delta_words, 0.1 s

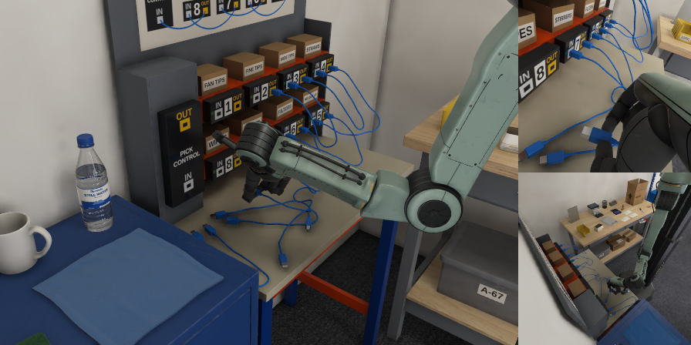R 4 614 1002, -27 94 21, 62 0 78, 4, tips 21 39 129, 24 69 131, 8 55 76, -13 52 66. Base. Camera 714, 1 48 88, 100 -2 0

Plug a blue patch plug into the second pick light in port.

R left 25 up 6 away 13 tipaway 0 close 3t501511495i502489493m500500500r500500501
